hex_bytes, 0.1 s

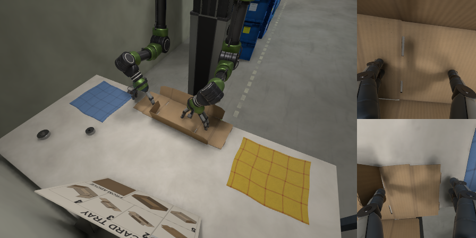R -207 640 696, 0 100 0, -85 0 52, 126, tips 0 -75 146, 12 74 146, -12 74 147. L 74 677 570, 0 100 -1, -86 0 51, 126, tips 0 75 146, 12 -74 147, -12 -74 147. Base. Camera 693, -1 76 66, 100 2 0

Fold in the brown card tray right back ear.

8047C87FA80080080000C800800800800800800800800800800800800800800800127800800800800800800800800800800800800
